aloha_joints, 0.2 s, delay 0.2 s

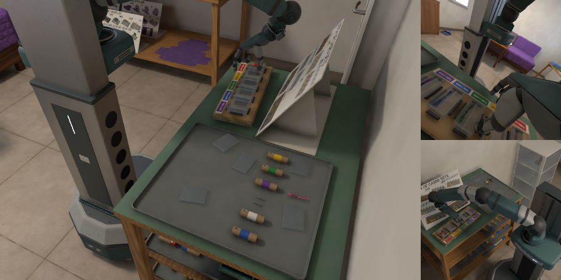R joints 65 65 53 102 -157, 261 -486 92, -25 -3 -97, -12 99 0, 44, tips 15 6 124, 15 87 125, 6 43 74. Torso joints 627. Base. Camera -731 -806 694, 67 31 -68, 43 -90 0
[1.128, 1.131, 0.923, 1.778, -2.732, 0.46, 0.015, 0.006, 0.124, 0.015, 0.087, 0.125, 0.006, 0.043, 0.074, 0.627, 0.000, 0.000, 0.000]

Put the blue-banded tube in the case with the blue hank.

[1.128, 1.132, 0.921, 1.779, -2.732, 0.46, 0.015, 0.006, 0.124, 0.015, 0.087, 0.125, 0.006, 0.043, 0.074, 0.627, -0.111, 0.000, 0.000]
